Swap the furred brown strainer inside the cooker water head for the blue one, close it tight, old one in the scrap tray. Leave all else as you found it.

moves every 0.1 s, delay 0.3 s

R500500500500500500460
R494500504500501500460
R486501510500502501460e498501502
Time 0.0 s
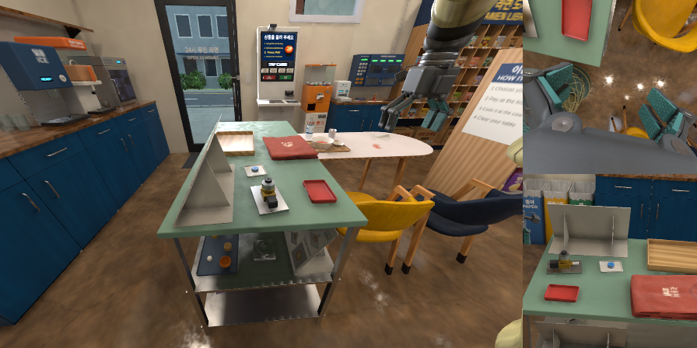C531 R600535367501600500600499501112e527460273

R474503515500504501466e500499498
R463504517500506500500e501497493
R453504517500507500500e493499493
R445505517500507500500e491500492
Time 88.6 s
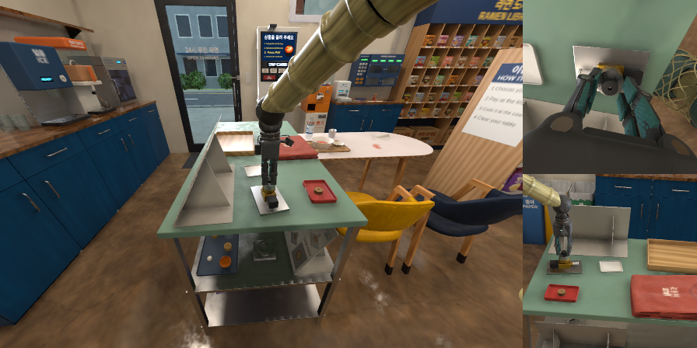C531 R507584383501600500526500404038e561466294

R499500501500441500500e543524523
R499500500500441500500
R500500500500441500500e536527522
R499500500500441499500
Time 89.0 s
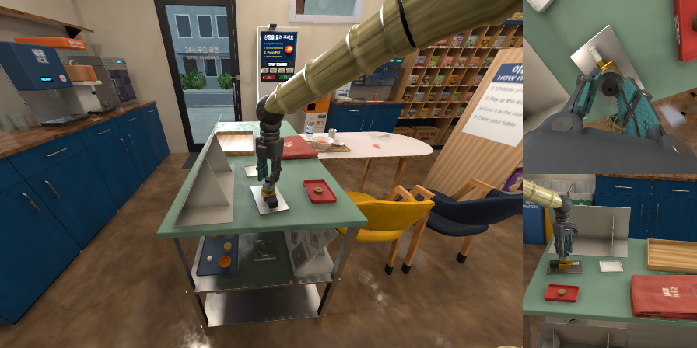C531 R507584384500600500592500460038e582475303

R499500500500441499500e529529521
R499500499500442500500
R500500500500443500500e524528518
R499500500500444500500
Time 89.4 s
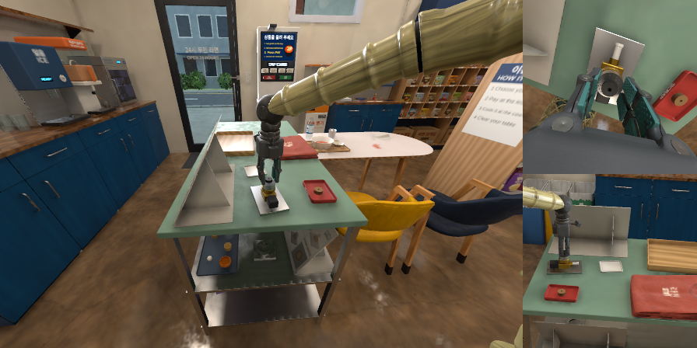C531 R506584384500600500589500547038e595487312

R499501500500444499500e518527517
R499501499500444499500
R500500499500444500500e515526514
R500500499500444500500
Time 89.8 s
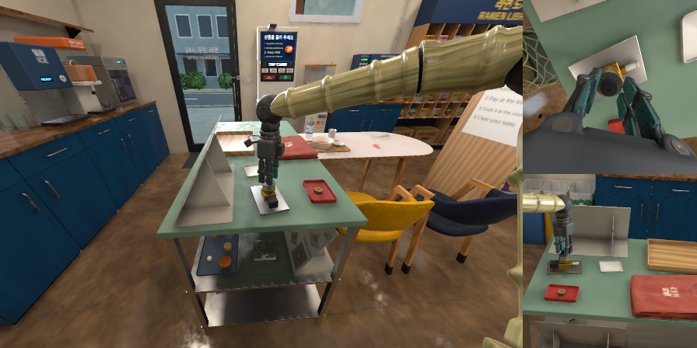C531 R506584384500600500523500597038e605499319

R500501499500445500500e511523512
R499500499500446499500
R500500499500446499500e508522511
R500500499500446500500
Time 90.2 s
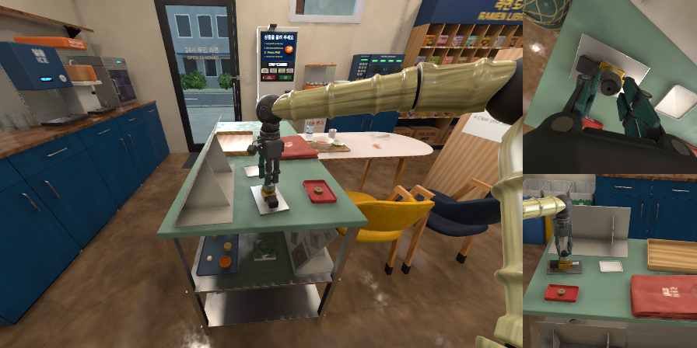C531 R506584383500600500442500582038e611509325

R501501500499446500500e507522510
R500500500500453499500
R500500500500473500500
hold
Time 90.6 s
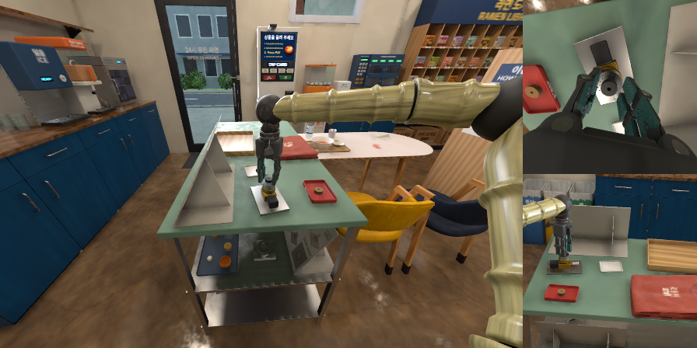C531 R506584383500600500401500514038e614518329

hold
hold
hold
R499500499500500500478
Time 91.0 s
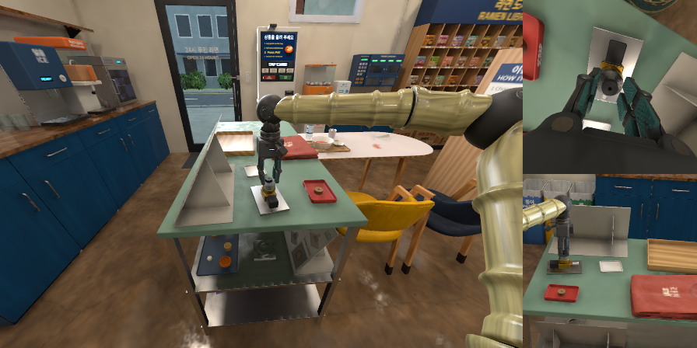C531 R506584383500600500402500480038e615520330

R499500500500504500500
R499500500500523500500e497494498
R499500500500544500500
R499500500500553500500e493482492
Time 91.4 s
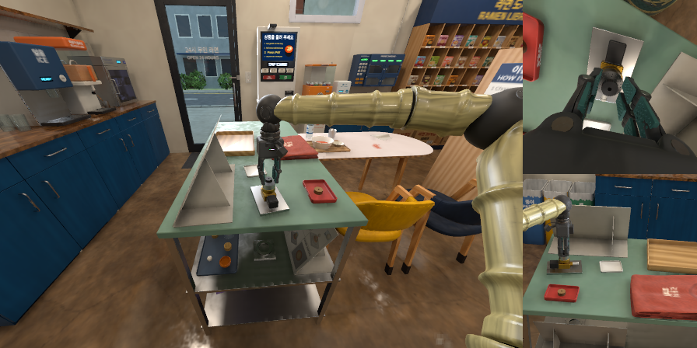C531 R506584383500600500402500482024e615520330

R499500500500554500500
R499500500500554500490e491479491
R498500501500554500500
R498500501500554500500e489479490
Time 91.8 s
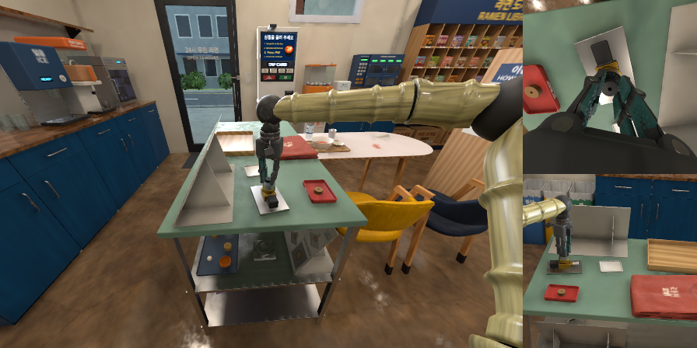C531 R506584383500600500414500552023e612512326

R498500501500554500500
R499500501500555500500e487477487
R499500501500556500500
R499500502500556500500e483475486
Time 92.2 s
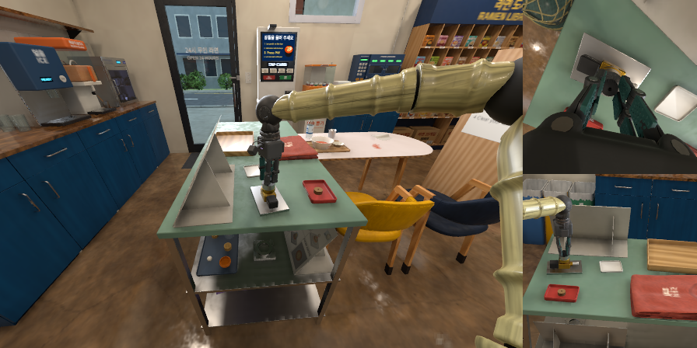C531 R506584383500600500479500598023e607503322

R499500502500557500500
R499500502500557500500e478474484
R499500501500558500500
R499500501500559500500e472473482
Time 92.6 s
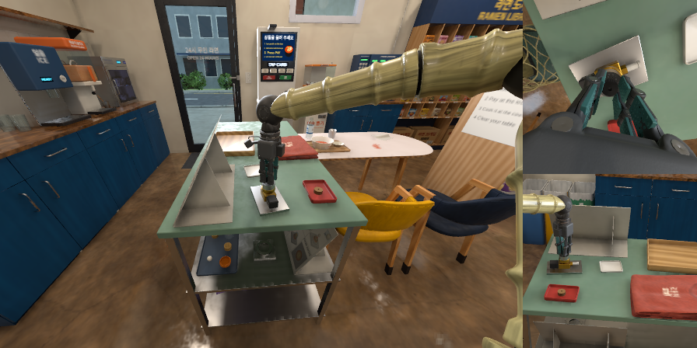C531 R506584384500600500559501581023e600492316

R499500501500560500500
R499500501500559500500e465473480
R499500501500559500500
R499500500500560500500e459476478
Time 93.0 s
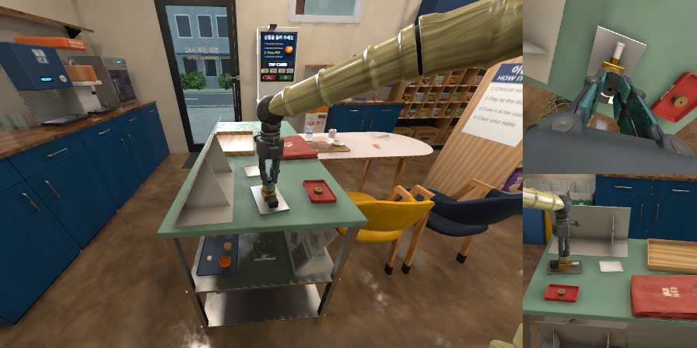C531 R506585384499600500600501506023e589481308

R499500500500560499500
R499500500500560499500e452480478
R499500500500560499500
R499500499500559499500
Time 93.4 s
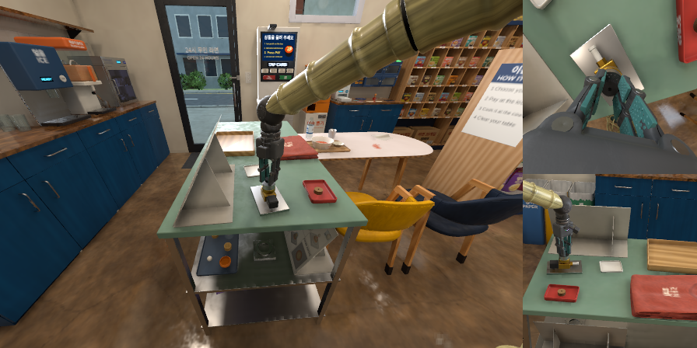C531 R507584384499600500567500426023e572470298

R499500499499559499500e446489479
R498500499499555499500
R498500499500535499500
R498500499500513499515
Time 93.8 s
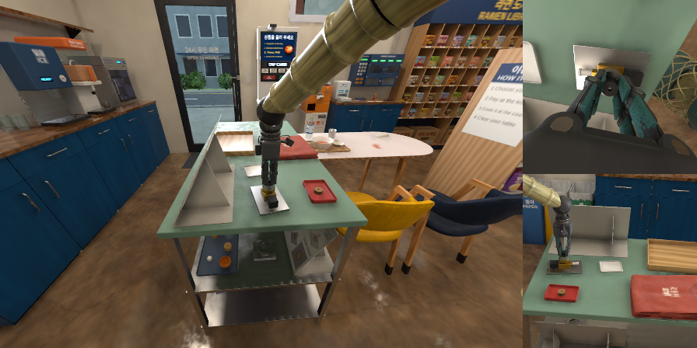C531 R507584384499600500484500401023e550464289

R499500499499501500500
R499500499500493500500
R500500500500473500500e528502510
R500500500500452500500
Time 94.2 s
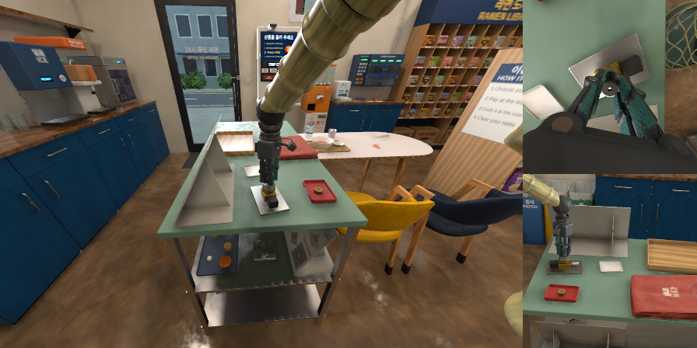C531 R507584383500600500454500411038e541463286

R502501501500442500500e553510521
R501500501500440500500
R499499501500441500500e551517523
R499500501500441500500
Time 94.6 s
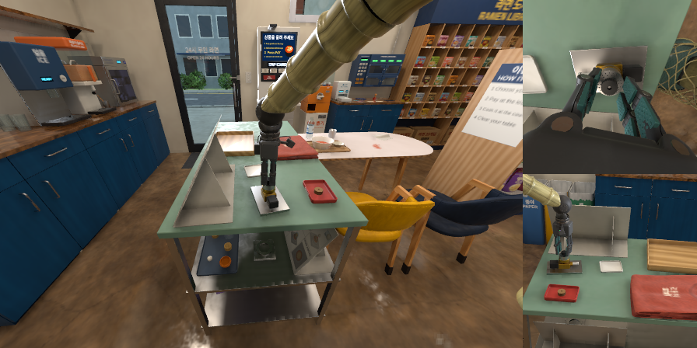C531 R507585383500600500513500401038e557465292

R500501501500440500500e546522523
R500500500500441500500
R500500500500441500500e540526522
R499500500500441500500
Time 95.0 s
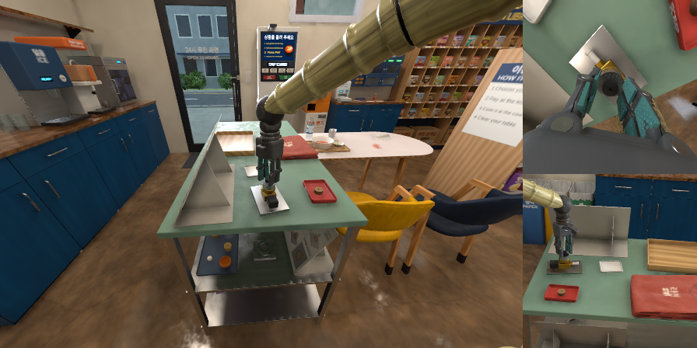C531 R506585384500600500586500448038e578473301

R499500501500441500500e533529522
R499500500500441500500
R499501500500442500500e526528519
R499501500500443500500
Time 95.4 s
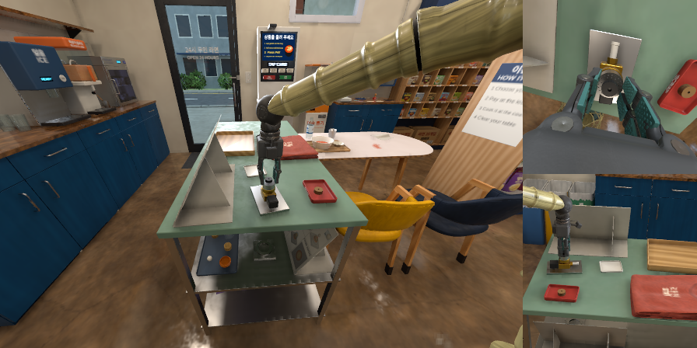C531 R506584384500600500594500534038e593485311

R499500500500443500500e520527517
R500500499500444500500
R500500499500444500500e516526515
R499500499500443500500
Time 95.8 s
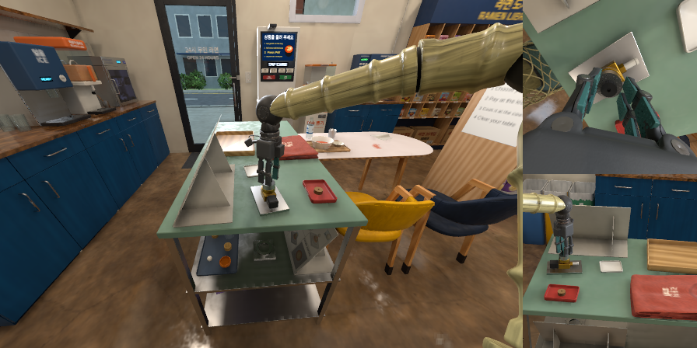C531 R506585384500600500535500594038e603497318

R499500499500444500500e512525513
R500500499501446499500
R500501499501446499500e510523511
R500500499500446500500
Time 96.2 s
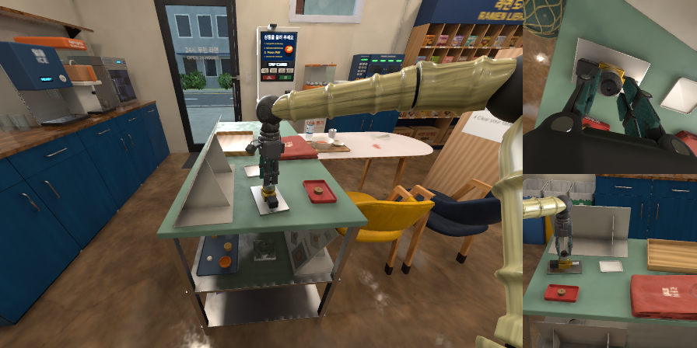C531 R506584383500600500453500588038e610507324

R500501500499446500500e508522510
R500500500500446499500
R500500499500451499500e505518509
R500500499500471500500
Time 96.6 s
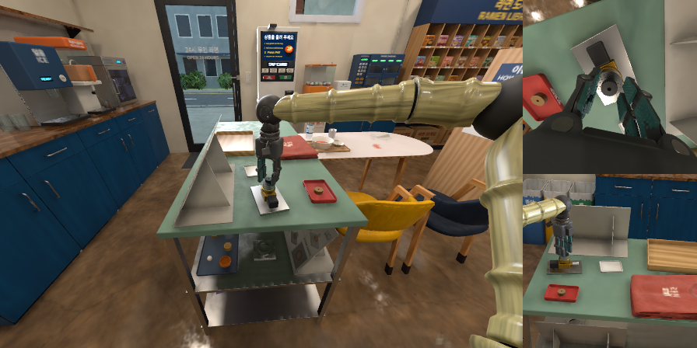C531 R506584383500600500403500526038e613516328

hold
R499500500500499500500
hold
R500500500500500500477
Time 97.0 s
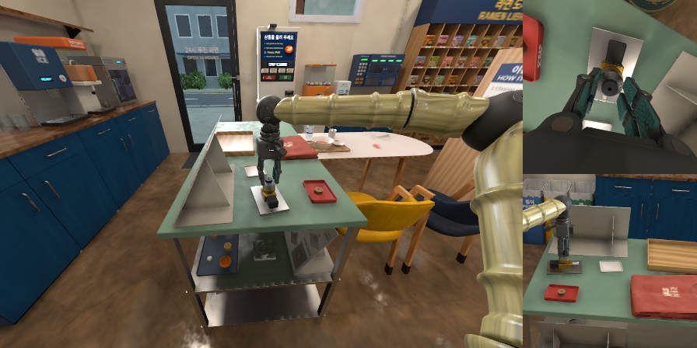C531 R506585383500600500402500480038e615522330

hold
R500500499500506500500
R499500499500526500500
R499500500500545500500e494484493
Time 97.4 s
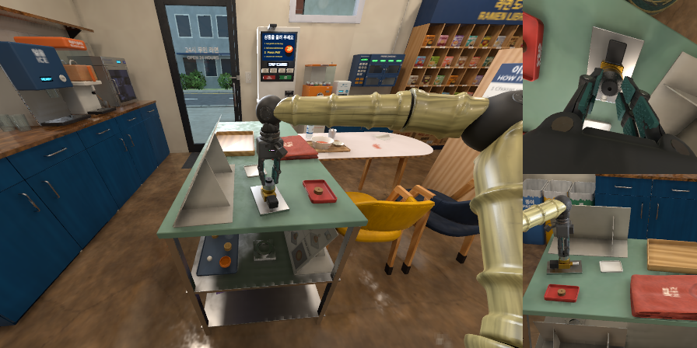C531 R506585383500600500402500480023e615522331

R499500500500553500500
R499500500500554500490e493481491
R499500500500554500500
R498500501500554501500e491479490
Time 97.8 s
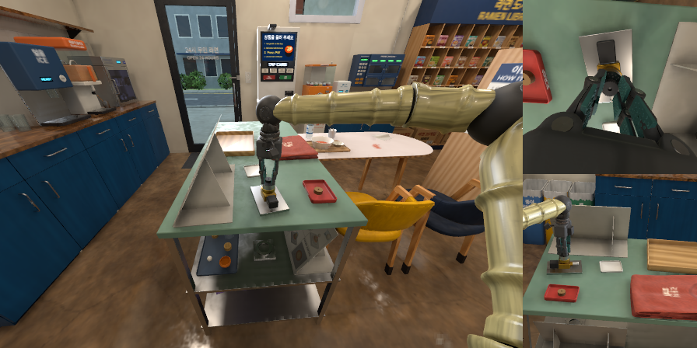C531 R506585383500600500406500535023e613515328

R498500501500554501500
R498500501500554501500e489479489
R498500501500555500500
R499500501500555500500e486477487
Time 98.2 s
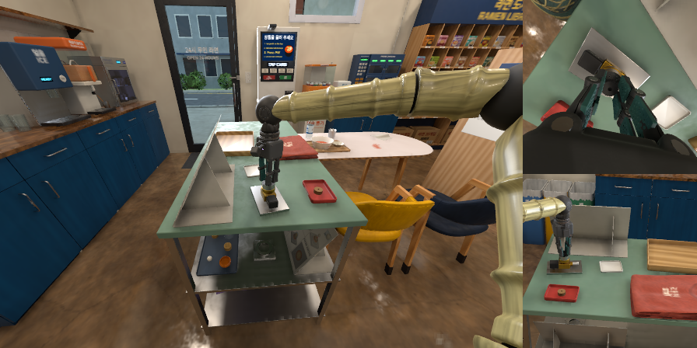C531 R506585383500600500461500592023e609506323

R499500501500556500500
R499500502500557500500e481474485
R499500502500557500500
R499500502500558500500e477473483
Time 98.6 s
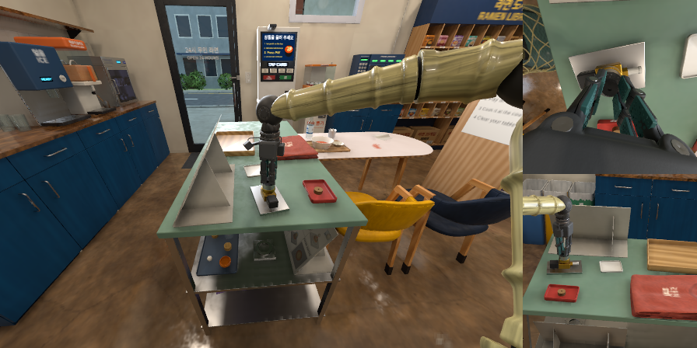C531 R506585383500600500542500591023e603496318

R499500502500559500500
R499500501500560500500e470473480
R499500501501560500500
R499500501501560500500e463474479
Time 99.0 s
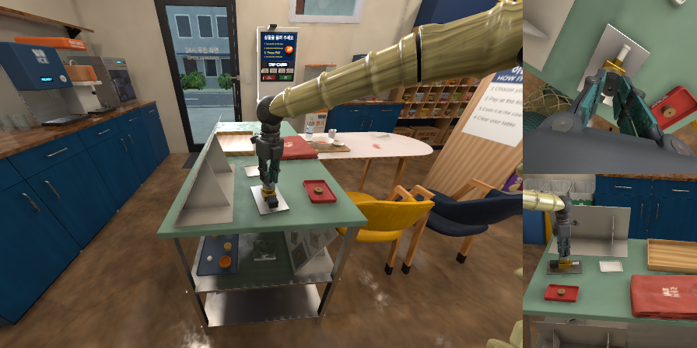C531 R506585384500600499597500526023e592484310

R499500501500559500500
R499500500500560500500e456476478
R499500500500560499500
R499500500500560499500e449482477
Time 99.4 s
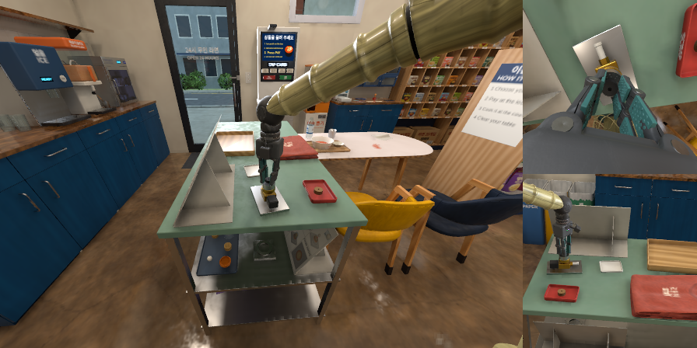C531 R507585384499600500581500441023e578473302

R499500500500557499500
R500500500500495500500e504501502
hold
hold
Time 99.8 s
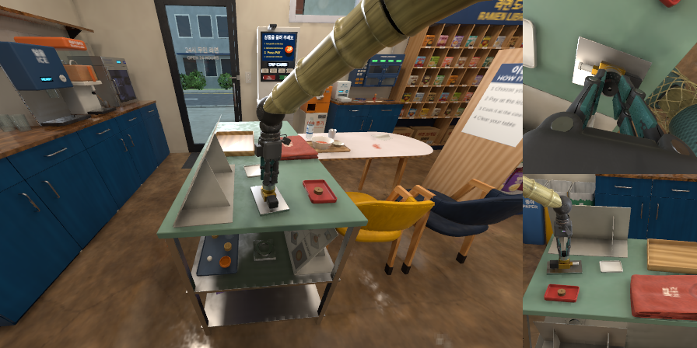C531 R507585384500600500508500400023e558466293

hold
hold
R501500500500498500521
hold
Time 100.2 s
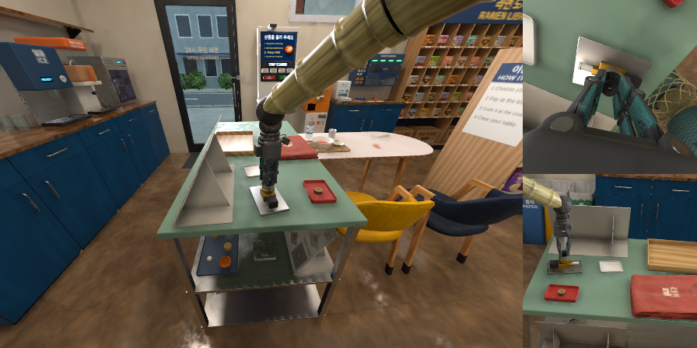C531 R507585384500600500531500405023e564467295

hold
R500500500
hold
R500493500
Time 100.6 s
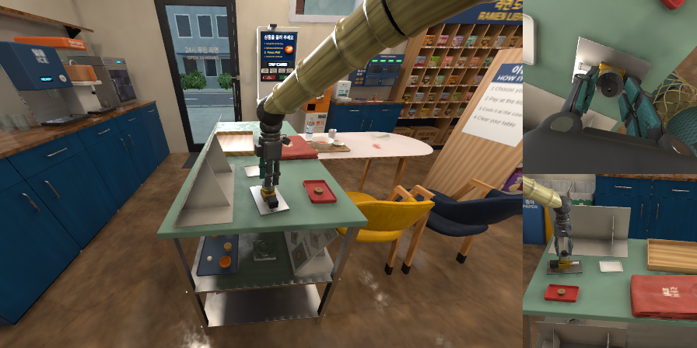C531 R507585383499600500532500405044e564467295

R500484499500500499523
R499474496
R499467493
R500464490e508491480
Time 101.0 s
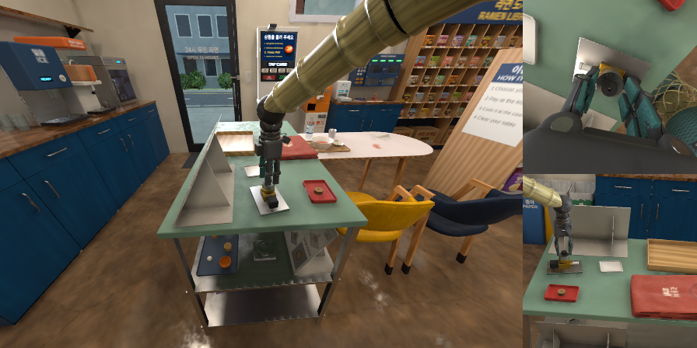C531 R507582383500600500532500405045e564466293

R500465487e510491480
R499470486e507492480
R498475486500500500500
R499481487
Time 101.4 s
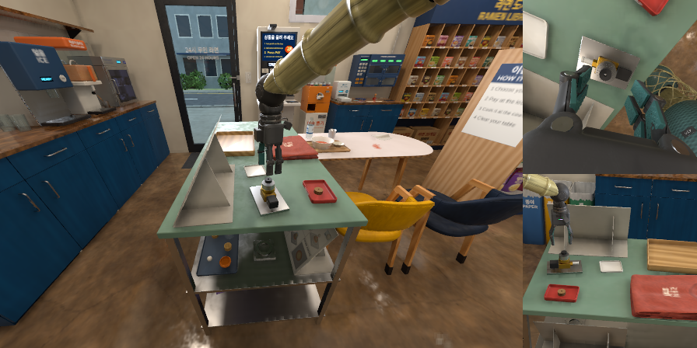C531 R507567379500600500532500405067e566463285

R500485490
R500492494
hold
hold
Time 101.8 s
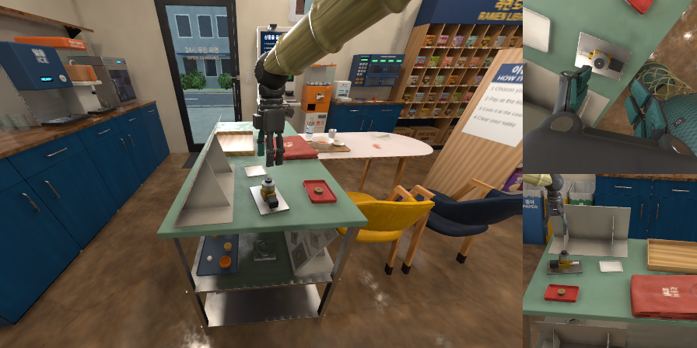C531 R506558374500600500532500405067e568460278

hold
hold
hold
hold
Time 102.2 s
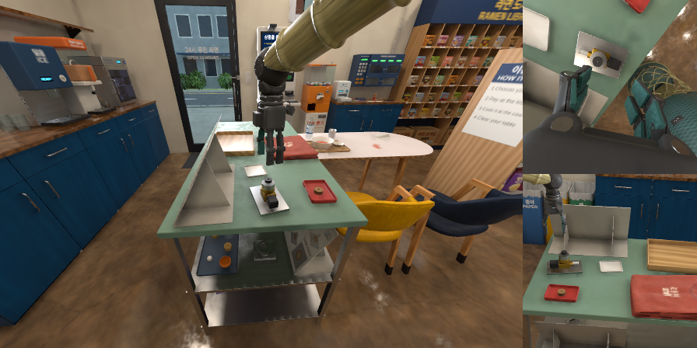C531 R506558374500600500532500405067e568459277

hold
hold
hold
hold
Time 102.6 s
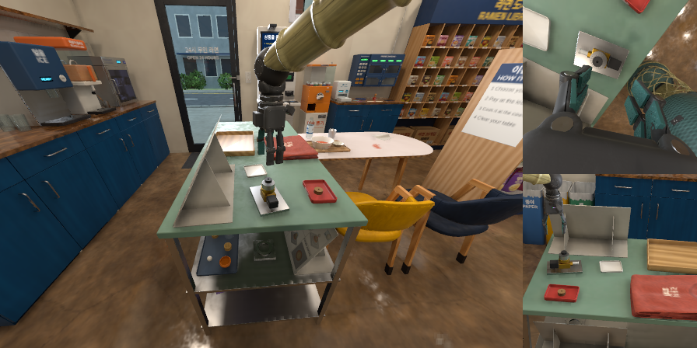C531 R506558374500600500532500405067e568459277

hold
hold
hold
hold
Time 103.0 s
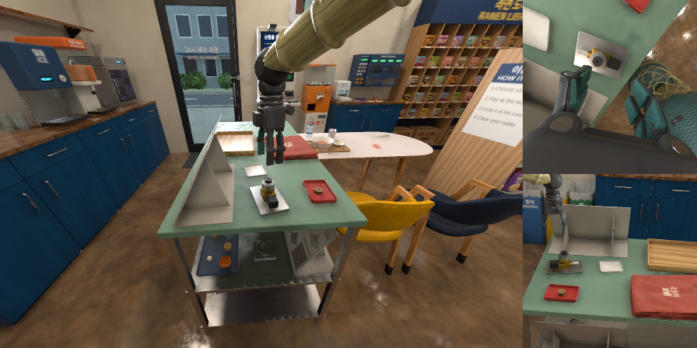C531 R506558374500600500532500405067e568459277

done
